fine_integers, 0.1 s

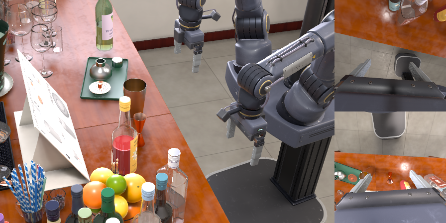R 445 -20 321, 0 0 -100, 0 100 0, 110. L 485 379 287, 0 0 -100, 0 -100 0, 110. Base. Camera 1232 1271 1294, -39 -68 -62, -89 45 6
44538,-1968,32128,-3,-31394,27,11000,48480,37866,28658,31377,-43,29,11000,0,0,0

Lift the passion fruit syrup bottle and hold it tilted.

44542,-1976,32128,-2,-31405,13,11000,49628,35952,28324,30892,-828,1168,11000,2,2,5
